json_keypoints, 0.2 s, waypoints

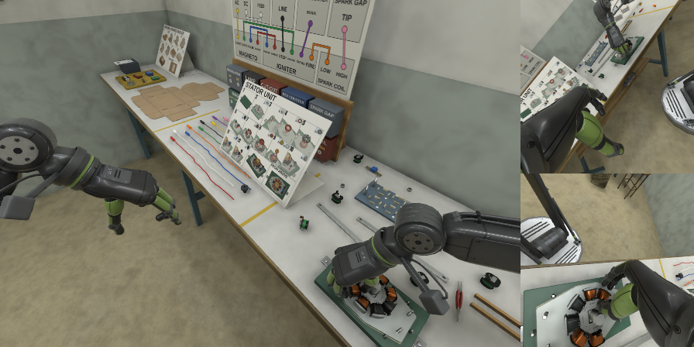R 341 -175 850, 5 -26 -96, -7 96 -26, 28, tips 15 24 124, 23 67 125, 6 68 126, -10 43 56, -22 41 51. L 360 256 1005, -1 0 -100, -36 93 0, 75, tips 15 6 123, 20 -102 125, 5 -68 119, -10 -40 66, -21 -39 60. Base. Head 6 41. Camera 105 9 1380, 75 7 -66, 10 -100 0
{"right": {"points": [334.7, -143.7, 965.6, 342.4, -197.9, 856.1, 339.1, -151.8, 843.5], "thumb": [15.1, 24.3, 124.2], "index": [23.4, 66.9, 125.3], "middle": [5.8, 67.7, 125.8], "ring": [-10.2, 43.1, 56.1], "little": [-21.9, 41.4, 50.5]}, "left": {"points": [360.7, 255.8, 1124.9, 342.8, 300.4, 1005.0, 376.9, 211.5, 1004.7], "thumb": [14.6, 5.6, 123.3], "index": [20.4, -101.8, 124.6], "middle": [5.0, -67.5, 119.0], "ring": [-9.6, -40.1, 65.9], "little": [-21.3, -38.6, 59.8]}, "base": [0.0, 0.0, 0.000], "head": [0.099, 0.719]}

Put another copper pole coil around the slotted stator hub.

{"right": {"points": [334.9, -144.2, 965.4, 342.7, -198.8, 856.1, 339.3, -151.6, 843.2], "thumb": [15.1, 22.7, 124.3], "index": [23.8, 67.2, 125.3], "middle": [5.8, 68.0, 125.8], "ring": [-10.4, 43.4, 56.0], "little": [-21.1, 40.6, 51.3]}, "left": {"points": [360.8, 255.6, 1124.9, 339.2, 309.9, 1005.1, 380.8, 201.6, 1004.7], "thumb": [16.6, 10.6, 123.4], "index": [23.5, -104.8, 124.6], "middle": [6.0, -102.5, 126.0], "little": [-21.1, -38.6, 59.9]}, "head": [0.101, 0.718]}
